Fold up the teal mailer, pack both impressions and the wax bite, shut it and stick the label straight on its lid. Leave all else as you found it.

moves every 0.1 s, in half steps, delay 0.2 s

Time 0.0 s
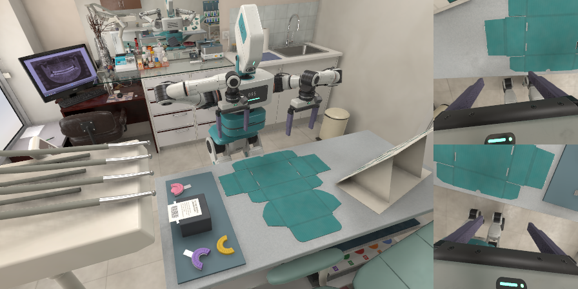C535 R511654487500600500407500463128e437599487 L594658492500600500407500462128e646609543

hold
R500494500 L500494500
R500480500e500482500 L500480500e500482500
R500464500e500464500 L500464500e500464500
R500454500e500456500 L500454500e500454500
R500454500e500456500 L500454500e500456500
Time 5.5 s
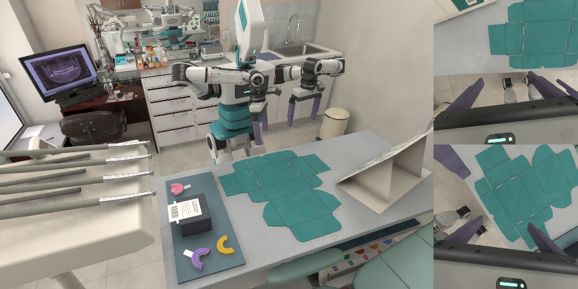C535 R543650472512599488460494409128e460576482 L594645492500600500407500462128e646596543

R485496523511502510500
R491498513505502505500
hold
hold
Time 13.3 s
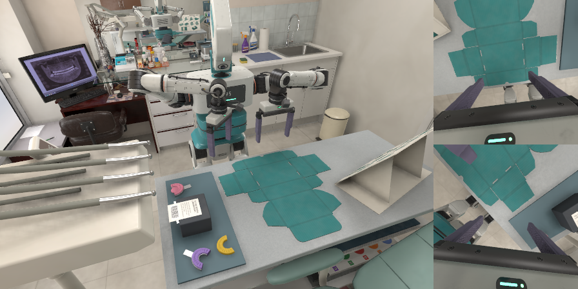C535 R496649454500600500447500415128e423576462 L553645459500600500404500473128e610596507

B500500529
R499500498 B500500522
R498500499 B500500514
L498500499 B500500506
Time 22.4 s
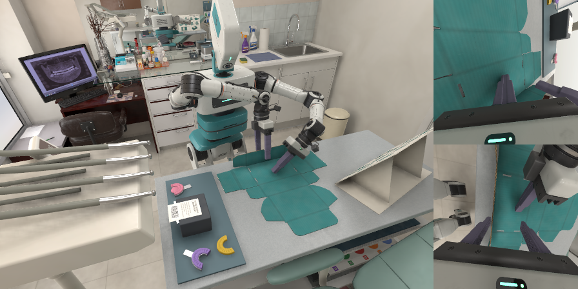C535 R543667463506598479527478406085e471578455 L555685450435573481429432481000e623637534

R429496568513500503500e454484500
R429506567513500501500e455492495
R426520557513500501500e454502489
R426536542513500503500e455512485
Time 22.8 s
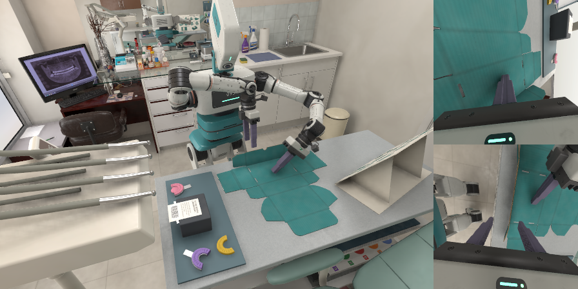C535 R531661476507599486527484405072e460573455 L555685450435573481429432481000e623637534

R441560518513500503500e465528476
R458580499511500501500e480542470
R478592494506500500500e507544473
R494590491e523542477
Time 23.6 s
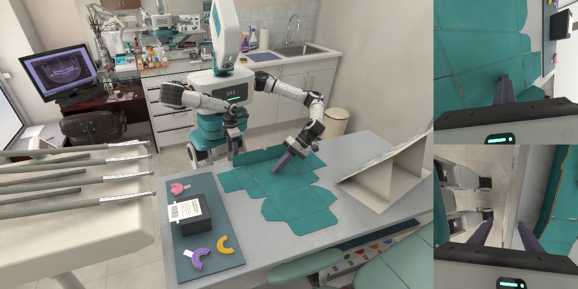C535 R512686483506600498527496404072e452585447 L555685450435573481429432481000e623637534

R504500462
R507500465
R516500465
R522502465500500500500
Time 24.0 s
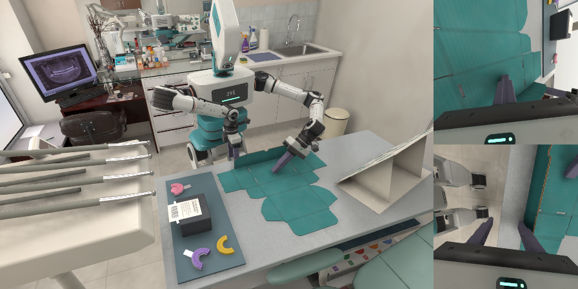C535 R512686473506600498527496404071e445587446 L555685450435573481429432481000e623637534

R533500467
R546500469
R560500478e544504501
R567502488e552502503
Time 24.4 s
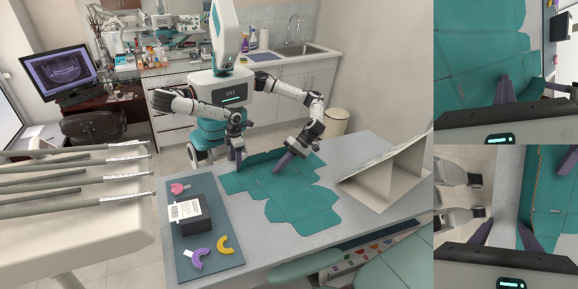C535 R514686466505600498526497404070e446589445 L556685449435574480429432480000e623637534

R565502502
R554502515
R549494520
R543488522
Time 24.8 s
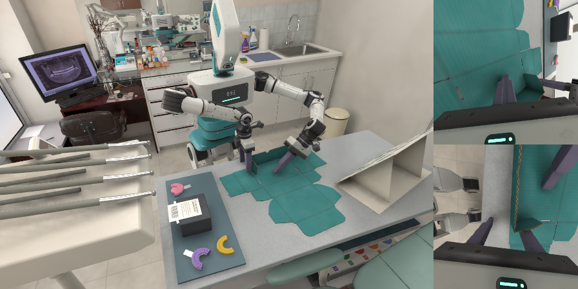C535 R526686463506600498526496404071e456589445 L557685449436574479429433480000e623636534

R524492514
R507498504
hold
R500500500502500499460
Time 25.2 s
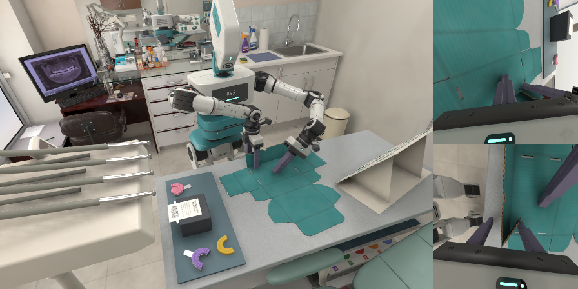C535 R535684467506600498527496404072e464590447 L557685449435574480429432481000e623637534

R500502500500500500460
R499502498500500500460
hold
R499500498500500500460
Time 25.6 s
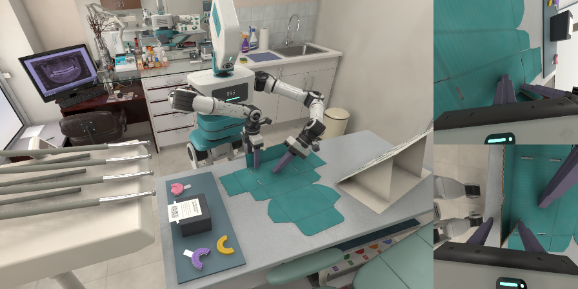C535 R535684467506600498527496404071e464590447 L556685449435574480429432481000e623637534

R500500500500500500476
hold
R500502500
hold
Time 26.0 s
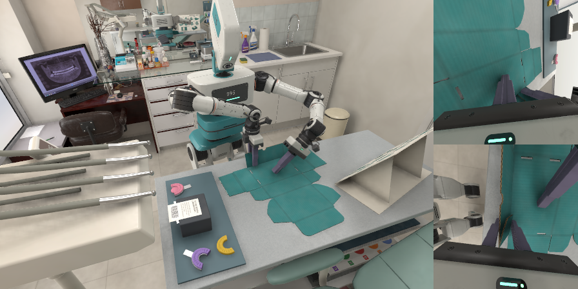C535 R535684467506600498527496404030e464590447 L556685449435574480429432481000e623637534

hold
hold
R498502509505498503497
hold
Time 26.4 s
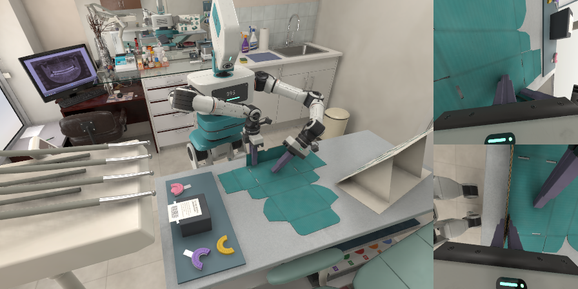C535 R535684466507600496526494404009e464589447 L555685450434573482429432481000e623637534

R498502509504498501505
hold
hold
hold
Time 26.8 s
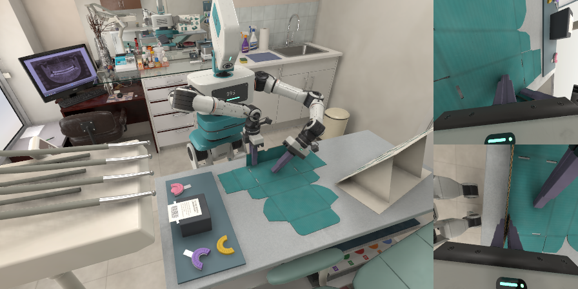C535 R535684466507600496526494404009e464590447 L555685450434573482429432481000e623637534

hold
R498500509504498501536
R498498509
R499488498
R499476498
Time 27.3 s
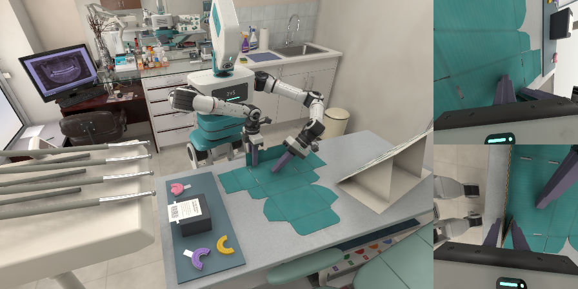C535 R535684467506600497527495404040e464589447 L555685450434573482429432481000e623637534

R497454497e488474509
R495436495502502501500
R490422486502510501500
R485422475502522501540
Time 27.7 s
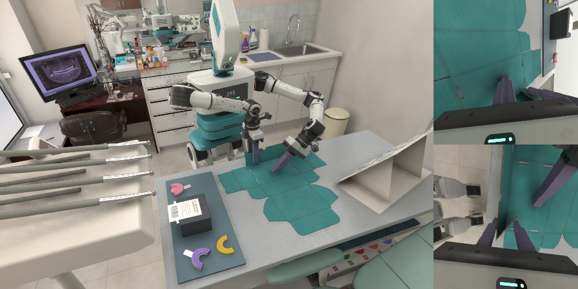C535 R534676467506600498527496404045e462587448 L555685450434573482429432481000e623637534

R490442453502540501500e476474511
R493470436503554503500e487484507
R497488426505562503500e496496501
R500496423505562503500e499504498
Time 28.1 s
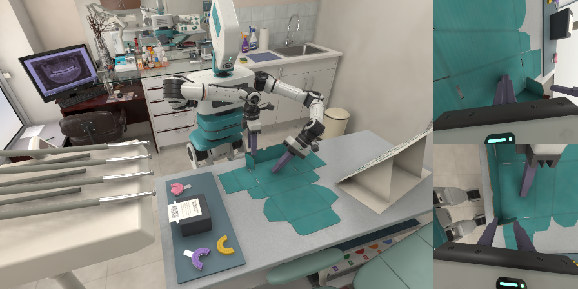C535 R532662460505600498505498400048e456580450 L555685450435573481429432481000e623637534

R500500423504562501500e503506497
R500500423504562501500e505506497
R500500423504562501500e507508496
R503506425504560499500e511512495
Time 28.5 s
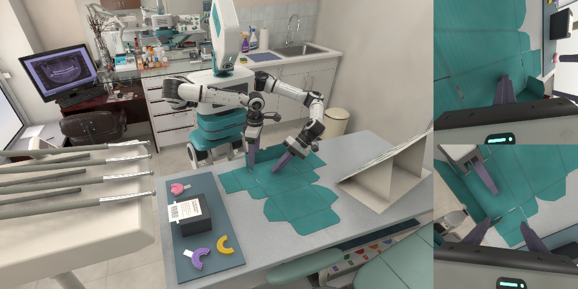C535 R531660444503600500459502409085e455581450 L555685450435573481429432481000e623637534

R504522431504560499500e511516495
R503542439504562499500
R504558451503562497500
R503570464501558498500
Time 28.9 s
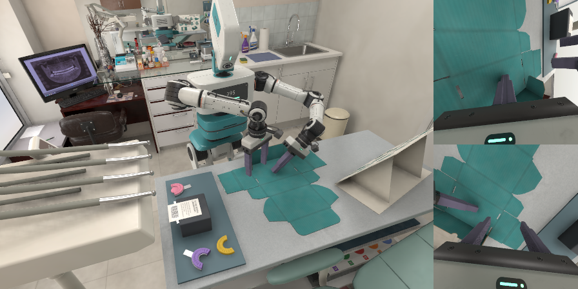C535 R532663428504600502422505438085e458583449 L555685450435573481429432481000e623637534

R502584475499538498500e511530489
R502592483499514498500e513536488
R502570491
R503538497500500500500
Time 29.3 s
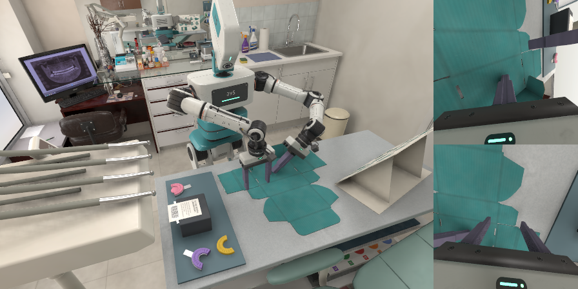C535 R532679422506600502405507468085e460590446 L555685450435573481429432481000e623637534

R508514500
R513504501
R516504504
R516504504
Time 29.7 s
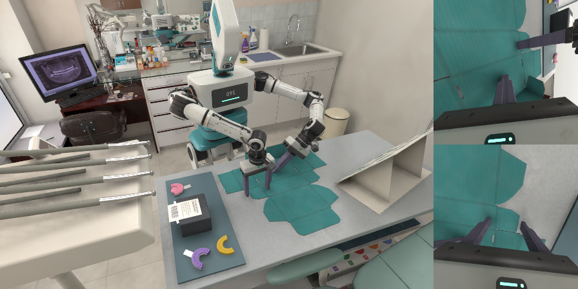C535 R533686421506600502405506469086e462595445 L555685450435573481429432481000e623637534

R511500503
R508494500
R509486502
R509480502
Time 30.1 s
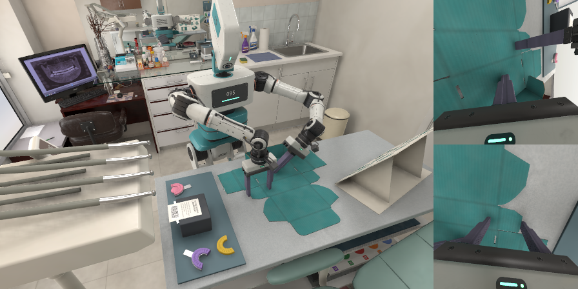C535 R534686422505600502405505469086e464595445 L555685450435573481429432481000e623637534

R511474503
R516468504
R522464506
R530464511501500498500
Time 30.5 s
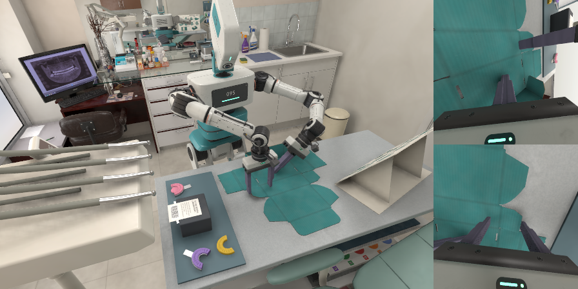C535 R535682422505600502405506469086e464594446 L555685450435573481429432481000e623637534

R539466513e526484514
R548468516
R555478519
R557490520
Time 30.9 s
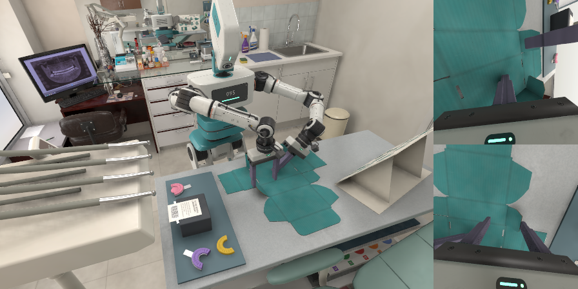C535 R541673424505600501405505469086e468591448 L556685450435574481429432481000e623637534

R559504520
R557516518
R550530516
R540540512
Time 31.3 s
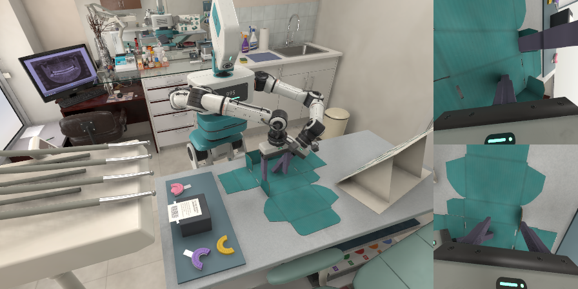C535 R552670428506600501405506469085e478591451 L556685450435573481429432481000e623637534

R529548509e527526507
R518552504e518524504
R515540502e513518503
R513532501
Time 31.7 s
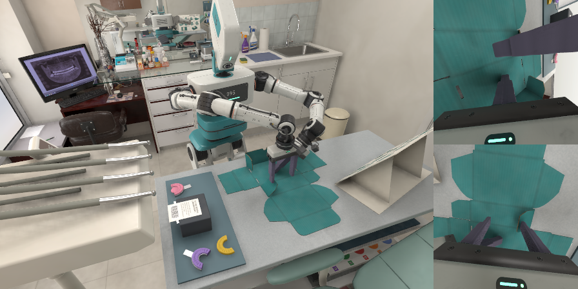C535 R560677430506600502405506469085e486597454 L556685450435573481429432481000e623637534

R509524502
R504518501
hold
hold
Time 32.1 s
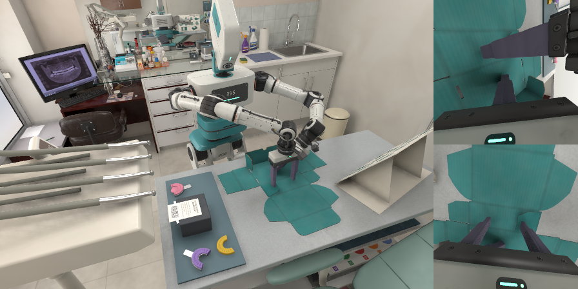C535 R562684431506600502405507469085e489601455 L556685450435573481429432481000e623637534

hold
R493486496
R481466493
R467454486
R459458484
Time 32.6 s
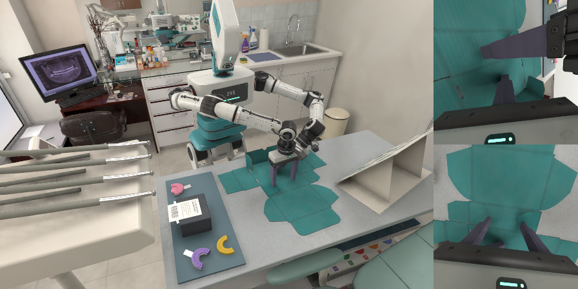C535 R562683431506600502405506469085e488601454 L556685450435573481429432481000e623637534

R454470481
R455478485502500499460e456472489 L502512499501500498540
R470464506501500498460 L513478503501500498540
R490448532503500495460 L527438507503496497540
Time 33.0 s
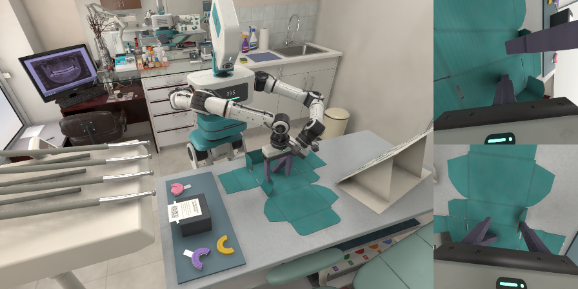C535 R553674428507600502405507469085e479594451 L556685450435573481429432481000e623637534

R502466562505500486500 L534414512504482491540
R507500581508500477460 L533414516507468486538
R514534577509500473460e450498484 L534438534510454483500
R523558564511500472460e468518482 L535458553513446480500
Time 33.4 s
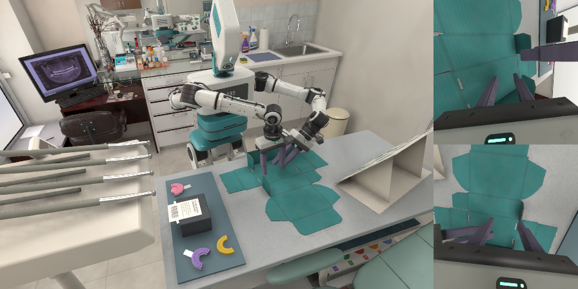C535 R550666432510599503406511469069e470586450 L559677451436575481429434477045e626631536

R525574549510500477500e482536480 L535474569516444481500
R519578532507500481500e495542481 L533484576519444485500
R510568516 L529486579521444486500
R503550505 L530488581524444488500
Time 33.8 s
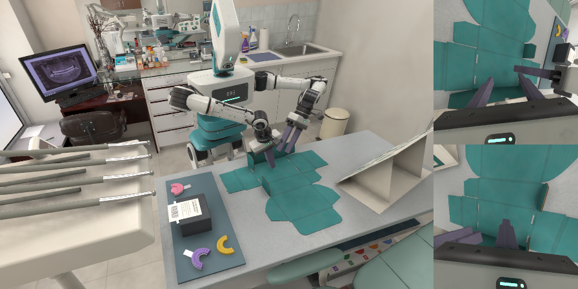C535 R554677449531594510410533471000e462589447 L568664462460586467436448444072e631620549

R500526500 L528490584524444489500
R498518499 L524494585527444493500
L517502587528444497500
L509510589527444499500
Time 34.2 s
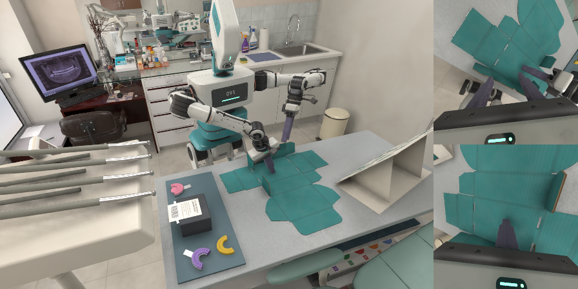C535 R555686451536593511412538471000e462594445 L573661478481593467458462417072e632614558

L504520586527442501500e500490515
L501534574528444503500e501496510
L500560546524450504500e502512499
L501582518520460505500e501526487
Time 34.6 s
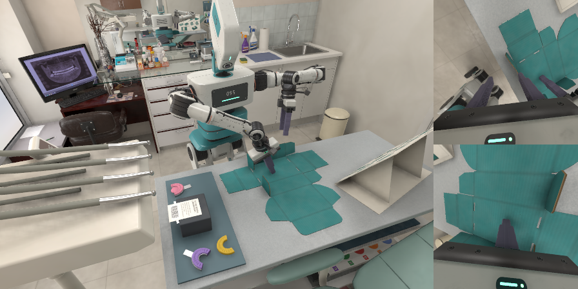C535 R555686451536593511412538471000e462594445 L576661497495598480496480402072e633611562

L501596502511476503500e501530489
L503596495
L519560472
L536520447
